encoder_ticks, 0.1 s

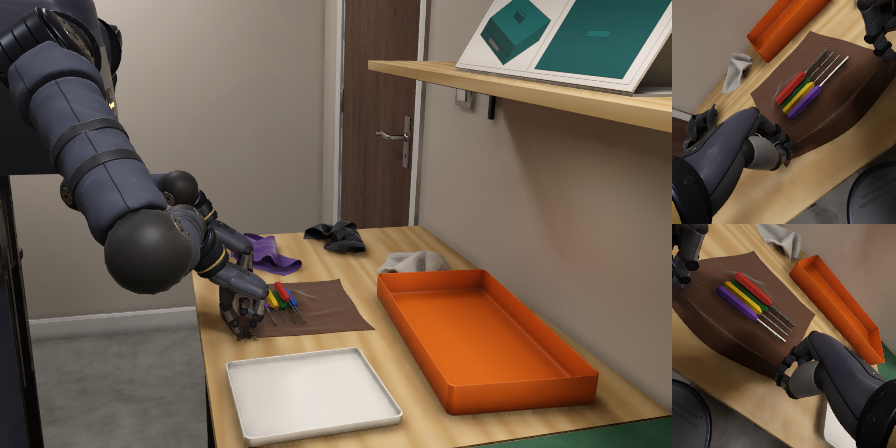R joints 35 47 -93 128 -2 -75 84, 330 -120 16, -3 -1 -100, 99 17 -3, 0, tips 16 40 123, 16 54 124, 7 45 63, -10 43 56, -22 41 51. L joints -13 21 -41 127 -16 -76 40, 323 85 17, -3 1 -100, -99 11 3, 0, tips 14 -40 125, 21 -52 126, 4 -51 126, -13 -47 121, -27 -49 109. Torso joints 773. Base. Camera 265 -1173 520, 20 94 -28, 98 -20 2
2452,2586,989,3506,2027,1190,3009,0,16,40,123,16,54,124,7,45,63,-10,43,56,-22,41,51,1897,2284,1582,3489,1863,1189,2504,0,14,-40,125,21,-52,126,4,-51,126,-13,-47,121,-27,-49,109,773,0,0,2048

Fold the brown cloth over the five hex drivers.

2469,2586,1001,3517,2073,1178,2992,0,18,56,117,19,40,118,7,45,63,-11,43,56,-22,41,52,1917,2276,1593,3500,1901,1146,2484,1,17,-63,116,20,-40,121,5,-43,122,-13,-47,122,-27,-49,109,773,0,0,2048
